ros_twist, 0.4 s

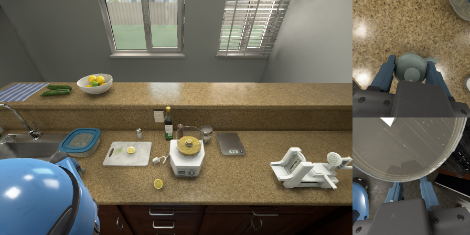R 190 -629 1137, 11 -42 -90, -29 -88 38, 33. L 296 792 974, 14 35 -93, 94 -35 0, 57. Base. Head 25 38. Camera 109 37 1768, 71 33 -62, 42 -91 0

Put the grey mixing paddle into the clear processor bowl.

right_twist: {linear: {x: 0.000, y: 0.000, z: 0.000}, angular: {x: 0.00, y: 0.00, z: 0.00}}
right_gripper: {position: 0.002}
left_twist: {linear: {x: 0.092, y: -0.061, z: 0.079}, angular: {x: -0.03, y: 0.01, z: -0.18}}
left_gripper: {position: 0.047}
cmd_vel: {linear: {x: 0.000, y: 0.000}, angular: {z: 0.000}}
head: {pan: 0.00, tilt: 0.00}
